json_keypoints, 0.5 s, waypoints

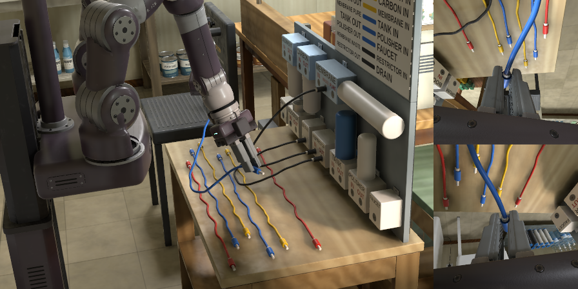R 377 -115 185, 33 -29 -90, 88 44 18, 12. L 366 244 201, 17 39 -90, -92 39 -1, 12. Base. Camera 7 -1563 903, 18 90 -40, 97 -22 -6
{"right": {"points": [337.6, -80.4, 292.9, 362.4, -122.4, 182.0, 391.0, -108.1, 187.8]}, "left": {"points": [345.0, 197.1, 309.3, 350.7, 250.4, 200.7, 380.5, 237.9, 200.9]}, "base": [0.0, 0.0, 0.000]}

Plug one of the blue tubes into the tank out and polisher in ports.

{"right": {"points": [397.6, -154.1, 288.5, 452.1, -158.6, 181.3, 462.9, -143.1, 188.0]}, "left": {"points": [359.6, 20.4, 326.3, 396.0, 56.0, 217.2, 407.2, 39.5, 217.3]}, "base": [-0.1, 0.0, 0.000]}
